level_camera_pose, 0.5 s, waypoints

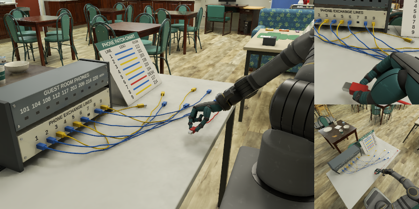R 123 442 841, -44 74 -50, -75 0 66, 5, tips 13 26 104, 13 50 105, 6 38 53. Base. Camera 1312, 0 39 92, 100 0 0
R531611460456574450425500566005t500500500i500500500m500500500 B500500500

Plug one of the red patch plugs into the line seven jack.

R496605468435574484475500597000t501509498i502491497
